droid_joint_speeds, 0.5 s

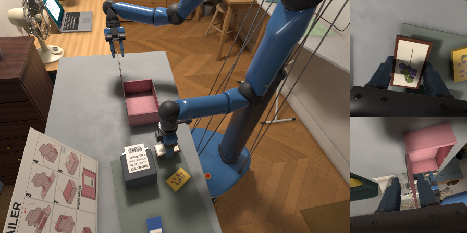R joints 18 30 65 47 -109 -99, 575 -216 190, -4 74 -67, -100 -4 2, 33. L joints 8 -3 99 0 -96 -1, 415 263 52, 0 0 -100, -12 99 0, 57. Torso joints 831. Base. Camera 533 745 833, -18 -62 -76, -98 20 7

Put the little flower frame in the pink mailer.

[0.00, 0.00, 0.01, 0.00, 0.00, 0.00, 0.65, -0.58, 0.15, 0.07, 0.00, -0.22, 0.53, 0.46, 0.000, 0.000, 0.000, 0.000]
